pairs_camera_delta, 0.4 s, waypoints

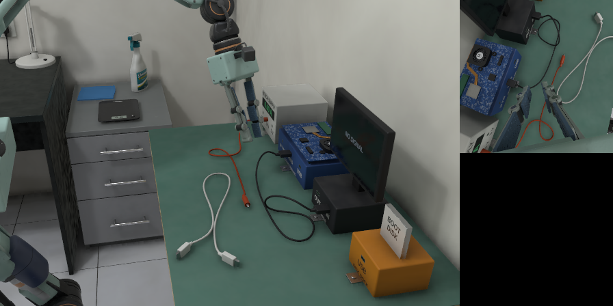R 49 -51 1099, 28 94 18, -71 32 -62, 27. Base. Camera 587, 1 -88 -47

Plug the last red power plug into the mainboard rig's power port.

position x=-13 y=+69 z=-77 rotation rx=-5.3 ry=+25.9 rz=+10.7 | base forward=+0 left=+0 turn_left=+0.0
